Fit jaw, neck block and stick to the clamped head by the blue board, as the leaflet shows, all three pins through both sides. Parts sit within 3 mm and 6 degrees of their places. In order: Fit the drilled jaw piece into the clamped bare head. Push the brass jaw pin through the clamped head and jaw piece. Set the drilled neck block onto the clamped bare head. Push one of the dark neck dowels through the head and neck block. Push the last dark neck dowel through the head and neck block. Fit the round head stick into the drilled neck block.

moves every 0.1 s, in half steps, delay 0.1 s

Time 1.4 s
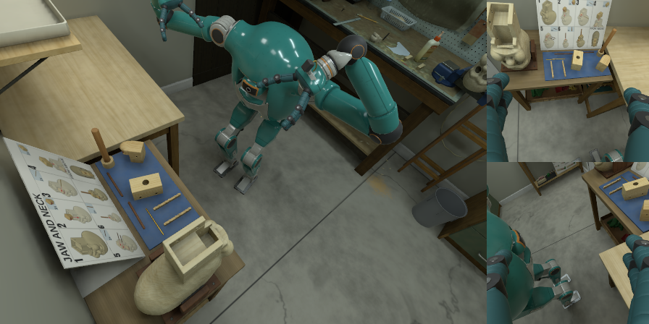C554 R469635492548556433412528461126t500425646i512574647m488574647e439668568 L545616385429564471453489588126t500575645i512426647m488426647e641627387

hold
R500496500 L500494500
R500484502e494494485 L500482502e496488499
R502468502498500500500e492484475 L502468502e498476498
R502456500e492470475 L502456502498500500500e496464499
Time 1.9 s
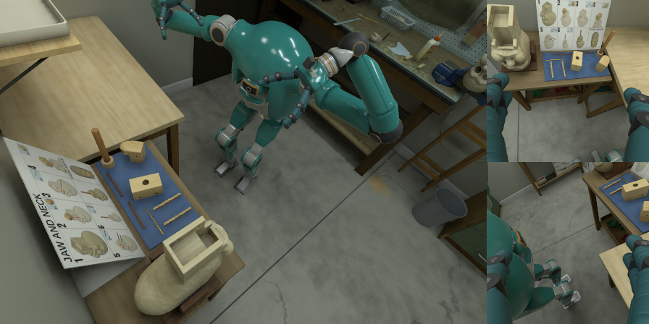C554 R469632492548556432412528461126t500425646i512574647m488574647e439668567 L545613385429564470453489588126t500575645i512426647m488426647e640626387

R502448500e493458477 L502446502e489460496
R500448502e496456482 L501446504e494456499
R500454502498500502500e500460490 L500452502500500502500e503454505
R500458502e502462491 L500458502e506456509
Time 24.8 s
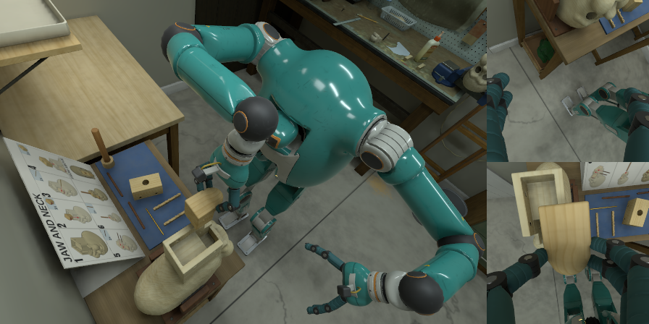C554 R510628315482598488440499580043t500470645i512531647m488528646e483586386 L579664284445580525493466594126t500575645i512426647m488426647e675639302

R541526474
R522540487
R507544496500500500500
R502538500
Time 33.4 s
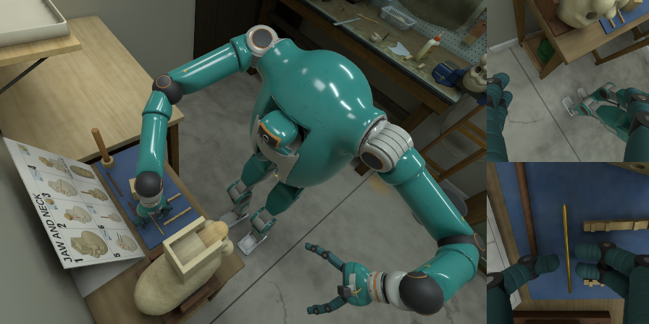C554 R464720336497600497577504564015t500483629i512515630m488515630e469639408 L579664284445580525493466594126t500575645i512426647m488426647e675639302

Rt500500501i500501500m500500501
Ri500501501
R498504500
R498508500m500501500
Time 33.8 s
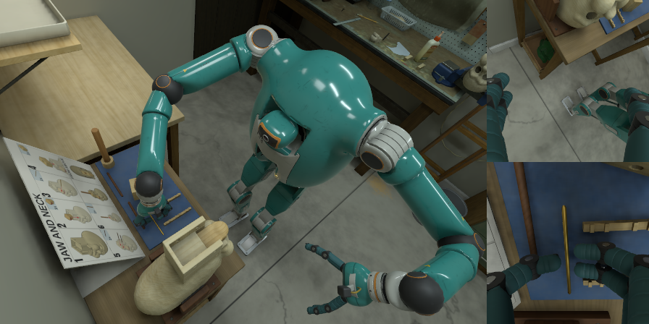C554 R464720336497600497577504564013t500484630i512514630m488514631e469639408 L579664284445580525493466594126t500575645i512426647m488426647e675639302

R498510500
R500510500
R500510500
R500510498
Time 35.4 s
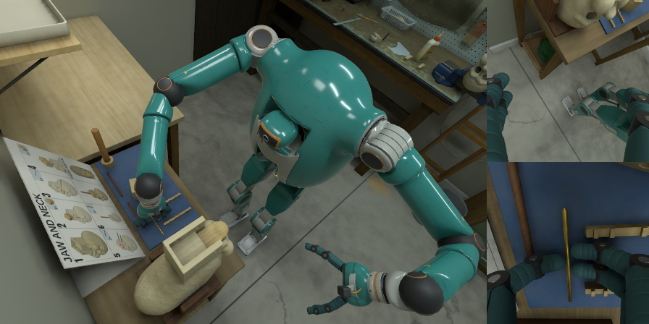C554 R463723336497600497577504564005t500489630i512511631m488511630e470640408 L579664284445580525493466594126t500575645i512426647m488426647e675639302

Rt500504500i500495500m500495500
Rt500504500i500495500m500495500
R500502500t500500499i500499499m500500499
Rt500502497i500498498m500498498
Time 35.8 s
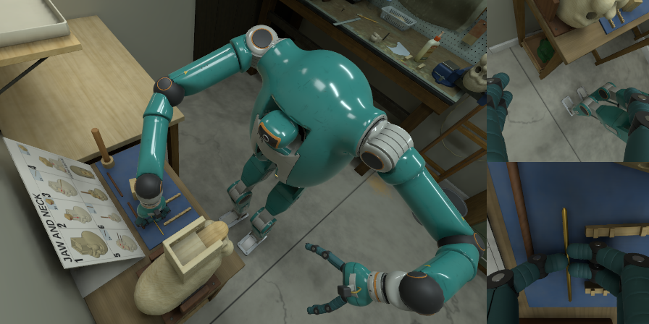C554 R463723336497600497577504564000t500491631i512507632m488507631e470640408 L579664284445580525493466594126t500575645i512426647m488426647e675639302

hold
Rt500503498i500497498m500497499
R500500500
R500496500t500506497i500495498m500495498
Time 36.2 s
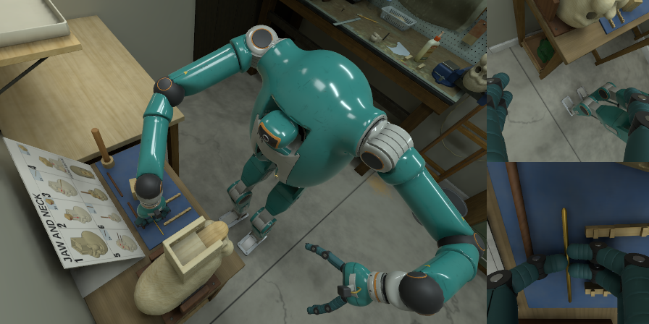C554 R463723336497600497577504564000t500491629i512507631m488507630e470640408 L579664284445580525493466594126t500575645i512426647m488426647e675639302

R500492500t500507496i500494497m500495497
R500488498m500494497
R500484498t500508495i500493496
R500478500
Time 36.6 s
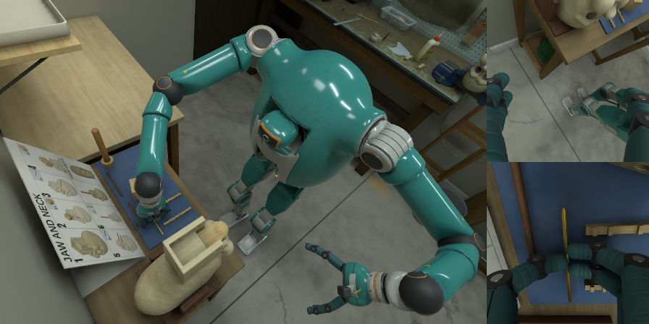C554 R463721336497600497577504564000t500491630i512507631m488507631e470639408 L579664284445580525493466594126t500575645i512426647m488426647e675639302

R500474500
R500480500
hold
hold
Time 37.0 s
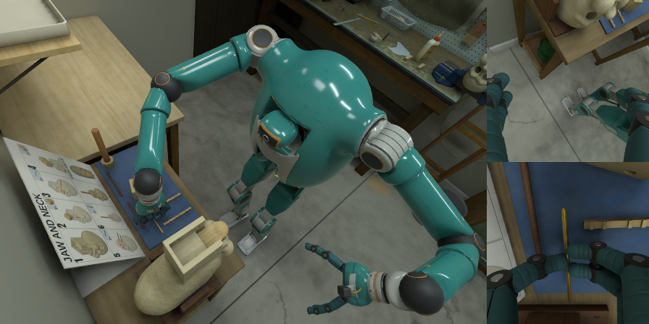C554 R463717336497600497577504564000t500491630i512507631m488507631e468637409 L579664284445580525493466594126t500575645i512426647m488426647e675639302

R502474502497500505500
R505442503492500510500
R511418504489500513500
R520408506487500515500
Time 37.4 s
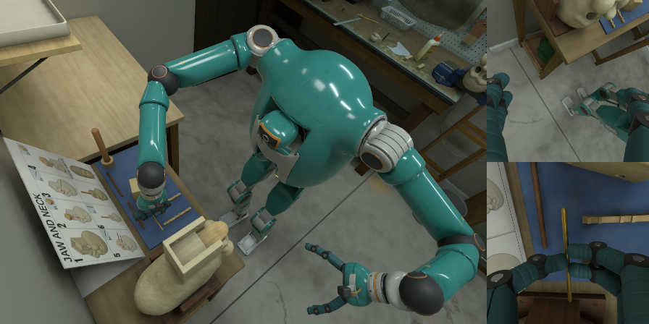C554 R464708336492599493577511563000t500491630i512507631m488507631e466633411 L579664284445580525493466594126t500575645i512426647m488426647e675639302

R528400504488500517500
R535402502488500517500
R542406503487500515500
R546408504487502515500
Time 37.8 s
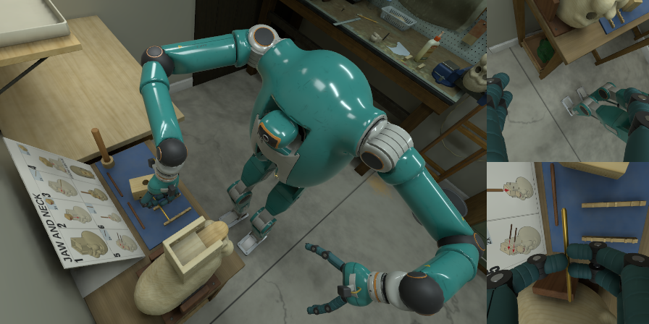C554 R471687337479596483574527562000t500491630i512507631m488507631e461623416 L579664284445580525493466594126t500575645i512426647m488426647e675639302

R548408503486502518500
R548410501488500517500
R544422496491500512500
R541438491492500510500e510462473
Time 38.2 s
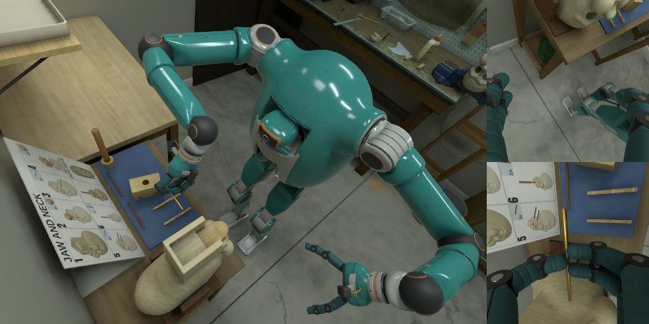C554 R481667337467591474570542558000t500491630i512507631m488507631e461613415 L579664284445580525493466594126t500575645i512426647m488426647e675639302

R536454486
R530466481498500502500
R521482483
R513490487
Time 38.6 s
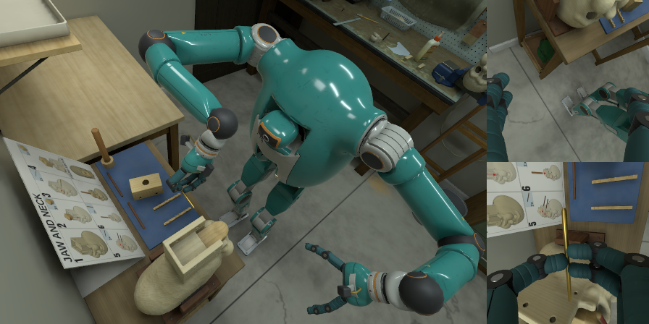C554 R488657333463588471568547556000t500491630i512507631m488507631e463607409 L579664284445580525493466594126t500575645i512426647m488426647e675639302

R507496494m500493496
hold
hold
hold
R495520495498498500500
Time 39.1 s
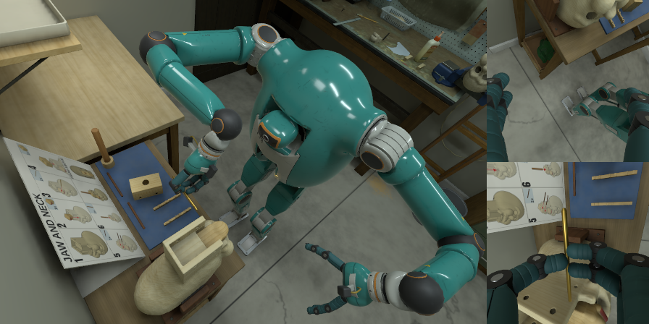C554 R490657332463589471568547556000t500491630i512507631m488507631e464606406 L579664284445580525493466594126t500575645i512426647m488426647e675639302

R491540490
R489550488
R491548488498498500500
R499538486
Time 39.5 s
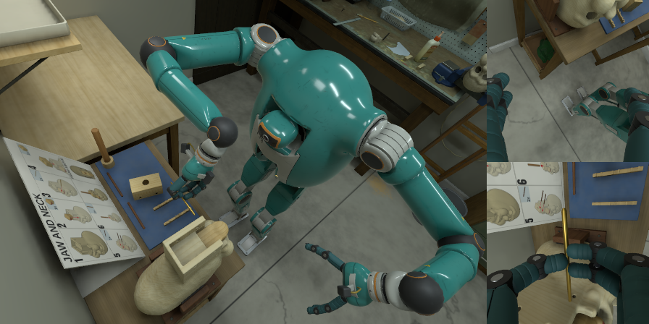C554 R488664331463588471568547556000t500491630i512507631m488507631e464610406 L579664284445580525493466594126t500575645i512426647m488426647e675639302

R505522485
R509508486
R508504490
R505500495
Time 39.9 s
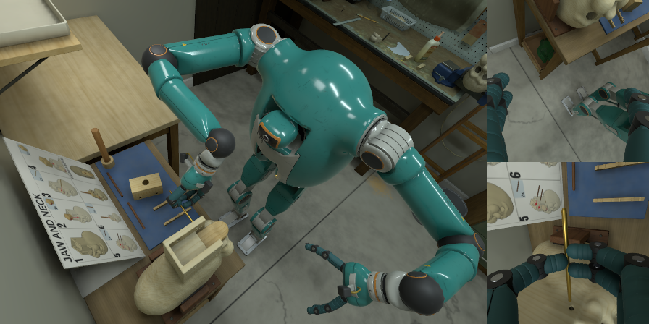C554 R488669327463588470567548557000t500491630i512507631m488507631e466614404 L579664284445580525493466594126t500575645i512426647m488426647e675639302

hold
R500500500
hold
hold
R503500497500500498500
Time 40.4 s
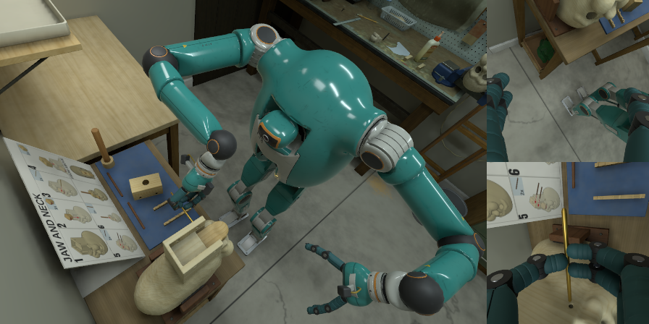C554 R489669327463588469567548557000t500491630i512507631m488507631e466614404 L579664284445580525493466594126t500575645i512426647m488426647e675639302

R507502494
R508502492500498498500
R506500492
R506500492
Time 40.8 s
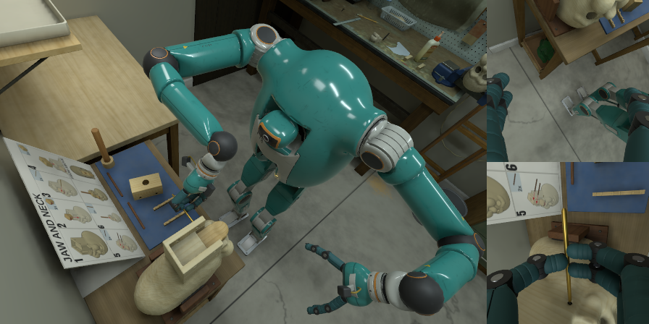C554 R490670325465588469567547557000t500491630i512507631m488507631e466615403 L579664284445580525493466594126t500575645i512426647m488426647e675639302

R508500492
R508500492
R506500492
R506500492
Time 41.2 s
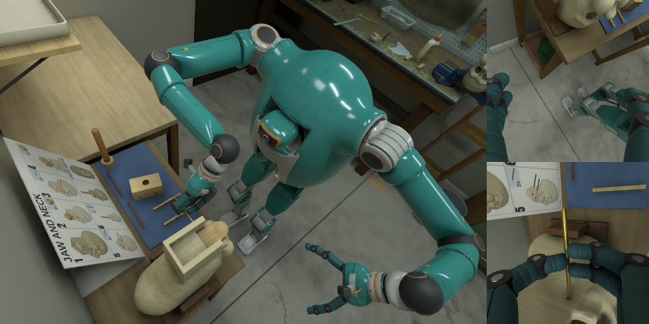C554 R492670324465588469567547557000t500491630i512507631m488507631e468615401 L579664284445580525493466594126t500575645i512426647m488426647e675639302

R506498492
R508498492
R508500492
R506500492
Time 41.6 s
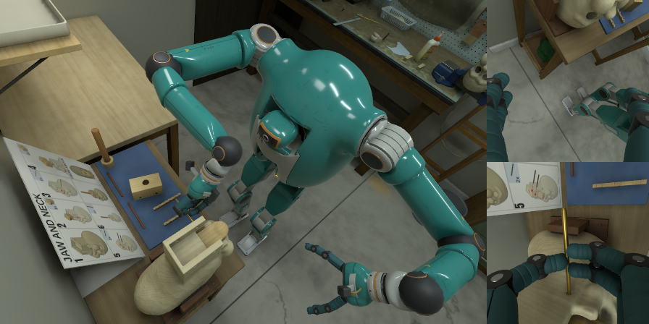C554 R493670322465588469567547557000t500491630i512507631m488507631e469615399 L579664284445580525493466594126t500575645i512426647m488426647e675639302

R506500492
R508500492
R508500492
R506500492
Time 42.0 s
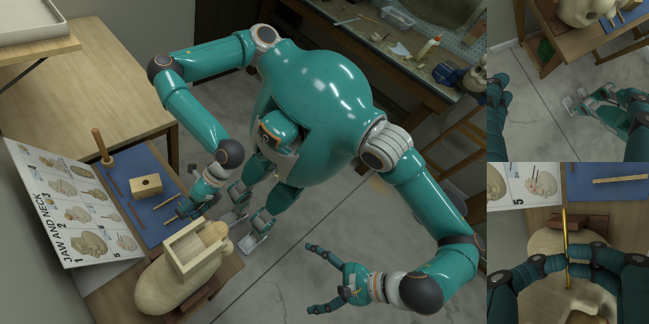C554 R495670320465588469567547557000t500491630i512507631m488507631e470615397 L579664284445580525493466594126t500575645i512426647m488426647e675639302

R506500492
R508500492
R508500492
R506500492
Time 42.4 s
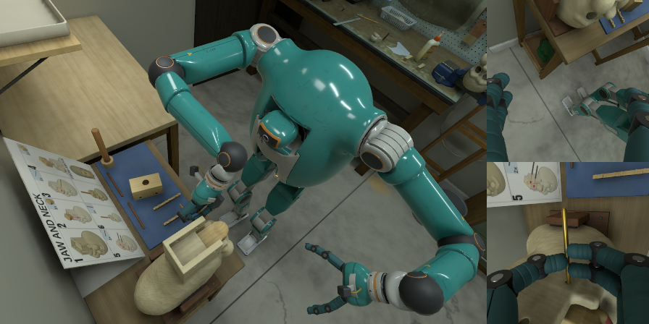C554 R496670318465588469567547557000t500491630i512507631m488507631e471615395 L579664284445580525493466594126t500575645i512426647m488426647e675639302

R506498492t500507496m500493495
R506498492
R506500492
hold
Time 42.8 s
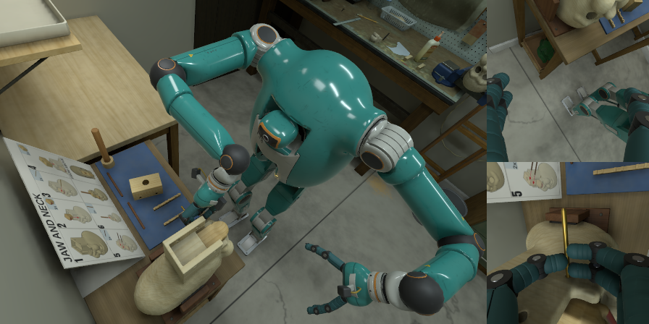C554 R498670317465588469567547557000t500491630i512507631m488507631e473615393 L579664284445580525493466594126t500575645i512426647m488426647e675639302

hold
hold
Rt500504498i500496498m500496498
Rt500500499i500499500m500499500
Rt500498500i500502500m500502500
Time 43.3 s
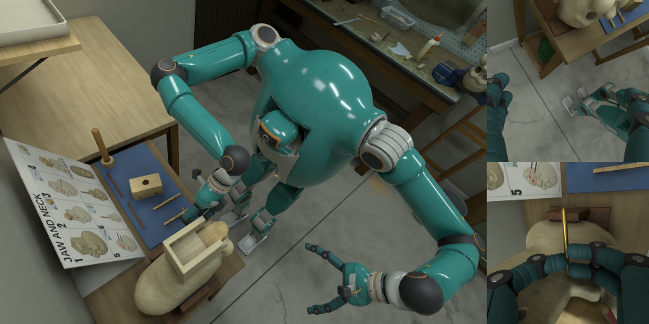C554 R498670316465588469567547557000t500491630i512507631m488507631e473615393 L579664284445580525493466594126t500575645i512426647m488426647e675639302

Rt500497500i500503500m500503500
Rt500496500i500505500m500505500
Rt500493500i500508500m500507500
Rt500495500m500506500
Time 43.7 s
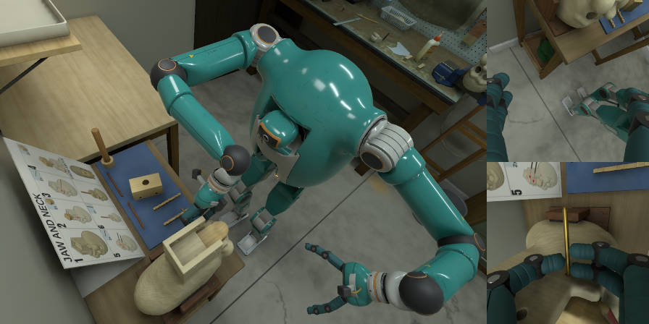C554 R498670316465588469567547557006t500488630i512510631m488510631e473615393 L579664284445580525493466594126t500575645i512426647m488426647e675639302

hold
hold
Rm500502500
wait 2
R495500505
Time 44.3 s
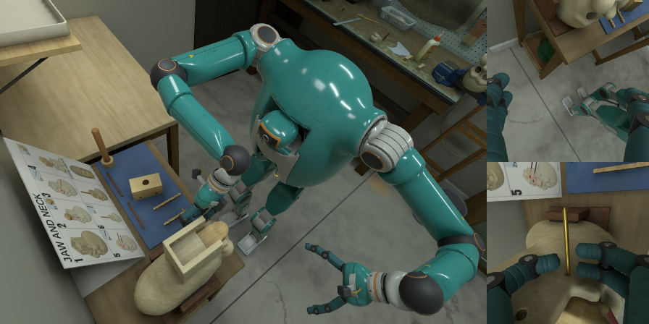C554 R498670316465588469567547557016t500483630i512516631m488516631e473615393 L579664284445580525493466594126t500575645i512426647m488426647e675639302

R487502515500502498500
R481504523
R481506525497500497500m500499500e478498530
R482504521
